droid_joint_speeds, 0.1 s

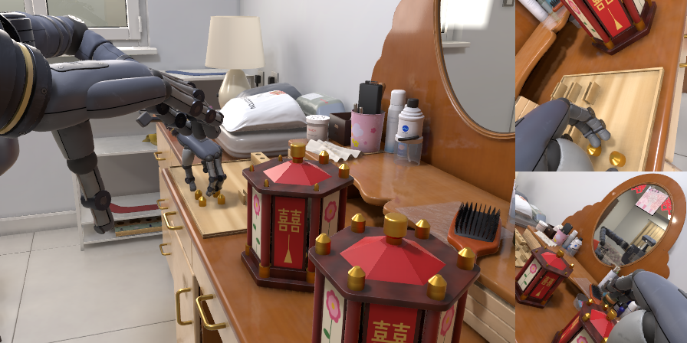R joints 77 109 -70 123 146 -42 -53, 401 -330 322, 33 37 -86, 58 64 50, 96, tips 15 -12 123, 21 106 124, 4 106 125, -13 107 122, -28 104 102. L joints 94 88 -122 121 68 -30 10, 421 339 50, 0 0 -100, -86 51 0, 33, tips 15 -23 124, 24 -71 125, 6 -70 125, -10 -40 66, -21 -39 59. Torso joints 649. Base. Camera 464 -749 462, 7 94 -32, 100 -7 1

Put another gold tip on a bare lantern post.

[0.00, -0.01, 0.00, 0.00, 0.00, 0.00, 0.00, 0.00, 0.000, 0.000, 0.000, 0.000, 0.000, 0.000, 0.000, 0.000, 0.000, 0.000, 0.000, 0.000, 0.000, 0.000, 0.000, -0.19, -0.14, -0.08, -0.13, -0.26, 0.25, 0.21, 0.74, 0.000, -0.050, -0.010, 0.001, 0.034, 0.000, 0.000, 0.020, -0.010, 0.000, -0.001, -0.010, -0.003, 0.000, -0.011, 0.000, 0.000, 0.000, 0.00]
